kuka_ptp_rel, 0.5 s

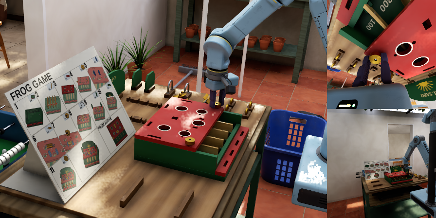R joints -21 22 -15 119 -4 46 24, 475 63 111, 0 -1 -100, 57 82 0, 25. Torso joints 533. Camera 147 1438 730, 31 -85 -42, -93 -36 5

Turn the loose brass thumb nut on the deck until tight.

PTP_REL {A1 -10.53, A2 2.55, A3 -15.78, A4 -0.67, A5 9.20, A6 2.40, A7 48.37}
GRIP(0.0)
